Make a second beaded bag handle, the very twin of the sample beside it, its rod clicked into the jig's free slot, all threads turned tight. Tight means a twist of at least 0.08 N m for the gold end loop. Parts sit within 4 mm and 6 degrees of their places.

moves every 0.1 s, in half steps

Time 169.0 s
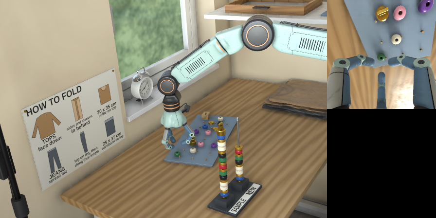C524 R492692601501600500538500408035t500474633i522512632m478513633e566588584

hold
R498520501
R498538504
R500544503
R500538500
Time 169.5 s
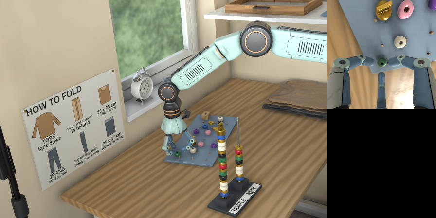C524 R491698602501600500538499408035t500474633i522512632m478513633e565593584

R500528500
R500522500
R500514500
R500510500
hold
Rm500499500
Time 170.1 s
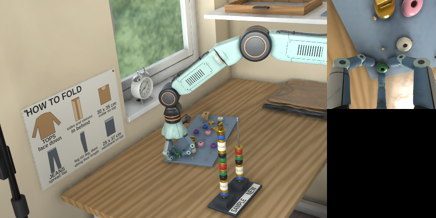C524 R491703602500600500538500408035t500475632i522512632m478513632e564597585

R500504500500500500500t500501500
Rm500499501
Rt500505501i496498501m504497501
R500504500500500500500
Rt500504500i496498500
Rt500504500i495498500m504497500
Ri495498500m505497500
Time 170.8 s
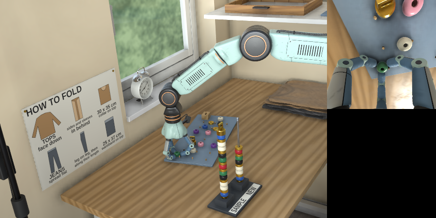C524 R491703602500600500538500408026t500480633i518510633m482511633e564596585

Rt500503500i495498500
R503504500t500503500i496497500m504497500
Rt500500499i499499499m501499499
Rt500501498i497498497m504498497
Rt500503497i495497496m506497496
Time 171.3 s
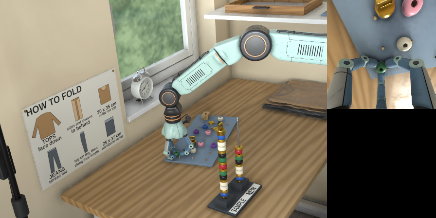C524 R491703602500600500538500408020t500481632i515509632m484509632e564596585

hold
R500496500
R502484499
R503464498
R505446493
